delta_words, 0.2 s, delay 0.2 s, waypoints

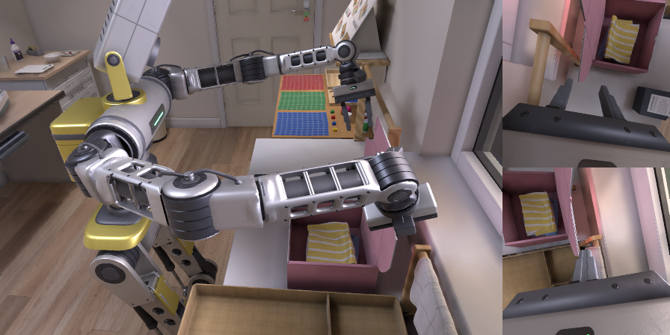R 260 495 517, 36 85 38, 93 -34 -12, 0. L 283 495 950, 16 90 -40, -97 22 12, 50. Base. Camera 810, -3 55 83, 100 6 0

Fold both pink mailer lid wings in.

R right 10 down 20 away 10 L right 5 down 15 near 10 tipaway 0 B500500500
